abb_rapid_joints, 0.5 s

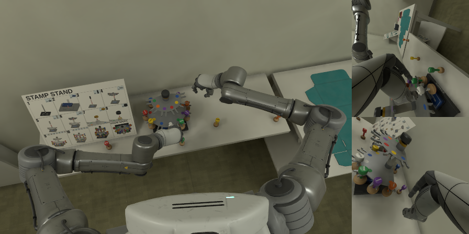R joints 41 60 -57 107 61 -40 4, 652 -239 144, 10 2 -99, 64 76 8, 19, tips 15 26 134, 16 75 136, 7 47 80, -11 44 71. L joints 57 38 -96 123 -2 -48 21, 494 -57 151, 64 -8 -77, 10 99 -2, 19, tips 14 -26 134, 17 -75 136, 7 -47 75, -11 -44 69. Torso joints 811. Base. Camera 81 28 1144, 43 -11 -90, -25 -97 0
T_ROB_R: MoveAbsJ [41.1,60.2,-56.7,107.0,60.5,-40.4,4.1], vmax, fine, tool0;
T_ROB_R: g_MoveTo 18.8;
T_ROB_R: Set_thumb [14.5,25.9,134.1];
T_ROB_R: Set_index [16.1,75.0,135.8];
T_ROB_R: Set_middle [6.7,46.8,80.2];
T_ROB_R: Set_ring [-10.9,43.8,71.4];
T_ROB_L: MoveAbsJ [57.0,38.4,-95.6,123.2,-1.8,-47.7,20.9], vmax, fine, tool0;
T_ROB_L: g_MoveTo 19.0;
T_ROB_L: Set_thumb [14.5,-25.8,134.2];
T_ROB_L: Set_index [16.6,-75.2,135.6];
T_ROB_L: Set_middle [6.7,-46.8,75.5];
T_ROB_L: Set_ring [-10.6,-44.0,69.4];
Set_torso [811.2];
Set_base [0.0,0.0,0.0];

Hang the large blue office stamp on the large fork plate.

T_ROB_R: MoveAbsJ [52.8,49.6,-59.0,86.4,96.5,-41.4,-56.6], vmax, fine, tool0;
T_ROB_R: g_MoveTo 18.9;
T_ROB_R: Set_thumb [14.8,25.7,134.1];
T_ROB_R: Set_index [16.7,75.0,135.7];
T_ROB_R: Set_middle [6.5,47.0,80.6];
T_ROB_R: Set_ring [-10.9,43.7,71.5];
T_ROB_L: MoveAbsJ [51.1,55.9,-92.7,132.8,2.1,-48.9,28.2], vmax, fine, tool0;
T_ROB_L: Set_thumb [14.9,-25.6,134.2];
T_ROB_L: Set_index [16.5,-74.8,135.6];
T_ROB_L: Set_middle [6.7,-46.8,79.3];
T_ROB_L: Set_ring [-10.6,-43.6,71.1];
Set_torso [812.0];
